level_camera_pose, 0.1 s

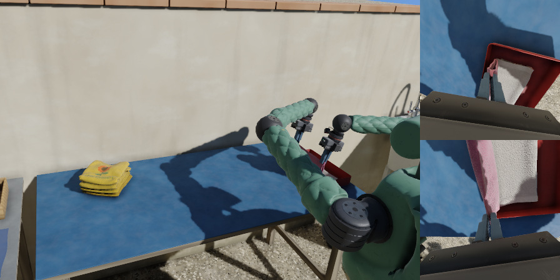R 605 793 1557, -27 96 -5, 89 27 37, 5. L 518 793 1771, -23 96 -15, 89 27 37, 5. Base. Camera 1736, 2 41 91, 100 -5 0
R651698639473596495589527537005 L630698693477596485589527537005 B500500500

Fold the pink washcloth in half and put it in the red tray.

R655703641470595493588531536007 L634703694473595484588531536004
